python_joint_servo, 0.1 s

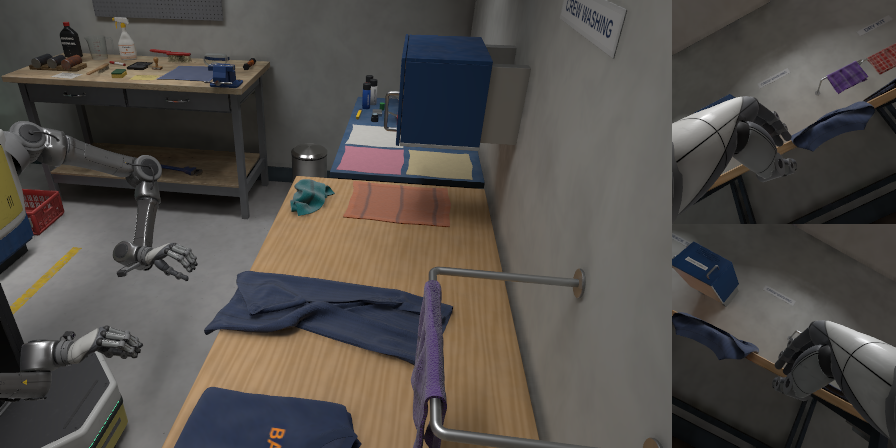R joints 39 60 -92 101 -70 -71 143, 601 -224 782, 85 20 -49, 49 2 87, 12, tips 16 36 134, 25 65 135, 7 64 135, -11 65 132. L joints 45 47 -97 101 -62 -78 135, 606 122 781, 84 -22 -49, -50 1 -86, 30, tips 15 -28 134, 25 -74 135, 7 -74 135, -11 -74 131. Torso joints 643. Base. Camera 1242 -1137 1749, -11 85 -51, 99 13 1
right.servo_j([0.676, 1.045, -1.605, 1.761, -1.217, -1.242, 2.502])
right.gripper.move(0.012)
right.move_thumb(0.016, 0.036, 0.134)
right.move_index(0.025, 0.065, 0.135)
right.move_middle(0.007, 0.064, 0.135)
right.move_ring(-0.011, 0.065, 0.132)
left.servo_j([0.780, 0.829, -1.697, 1.757, -1.079, -1.362, 2.357])
left.gripper.move(0.030)
left.move_thumb(0.015, -0.028, 0.134)
left.move_index(0.025, -0.074, 0.135)
left.move_middle(0.007, -0.074, 0.135)
left.move_ring(-0.011, -0.074, 0.131)
torso.move(0.643)
base.move(0.000, 0.000, 0.000)

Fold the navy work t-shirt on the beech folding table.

right.servo_j([0.667, 1.049, -1.597, 1.767, -1.205, -1.247, 2.518])
right.move_index(0.025, 0.065, 0.136)
right.move_middle(0.007, 0.065, 0.135)
left.gripper.move(0.029)
left.move_thumb(0.014, -0.028, 0.134)
left.move_index(0.025, -0.073, 0.135)
left.move_middle(0.007, -0.073, 0.135)
